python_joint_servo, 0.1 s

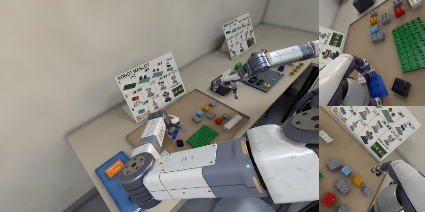R joints 35 63 -63 127 26 -62 59, 449 -222 184, 0 0 -100, 98 17 0, 96, tips 15 -12 123, 24 105 124, 6 106 125, -10 40 66, -22 39 60. L joints 52 36 -84 82 81 -37 -33, 524 91 65, 0 1 -100, -33 94 1, 41, tips 15 -18 124, 23 -75 125, 6 -75 125, -10 -41 58, -21 -40 52. Torso joints 804. Base. Camera 114 480 784, 58 -45 -68, -66 -74 -8
right.servo_j([0.605, 1.099, -1.102, 2.212, 0.460, -1.090, 1.023])
right.gripper.move(0.096)
right.move_thumb(0.015, -0.012, 0.123)
right.move_index(0.024, 0.105, 0.124)
right.move_middle(0.006, 0.106, 0.125)
right.move_ring(-0.010, 0.040, 0.066)
right.move_little(-0.022, 0.039, 0.060)
left.servo_j([0.904, 0.626, -1.461, 1.435, 1.406, -0.646, -0.577])
left.gripper.move(0.041)
left.move_thumb(0.015, -0.018, 0.124)
left.move_index(0.023, -0.075, 0.125)
left.move_middle(0.006, -0.075, 0.125)
left.move_ring(-0.010, -0.041, 0.058)
left.move_little(-0.021, -0.040, 0.052)
torso.move(0.804)
base.move(0.000, 0.000, 0.000)

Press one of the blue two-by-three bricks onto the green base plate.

right.servo_j([0.602, 1.098, -1.104, 2.211, 0.456, -1.089, 1.025])
right.move_index(0.024, 0.106, 0.124)
right.move_little(-0.021, 0.039, 0.060)
left.servo_j([0.828, 0.625, -1.419, 1.598, 0.946, -0.658, 0.014])
left.gripper.move(0.026)
left.move_thumb(0.019, -0.056, 0.111)
left.move_index(0.021, -0.054, 0.120)
left.move_middle(0.005, -0.055, 0.119)
left.move_ring(-0.010, -0.041, 0.056)
left.move_little(-0.021, -0.041, 0.052)
torso.move(0.806)
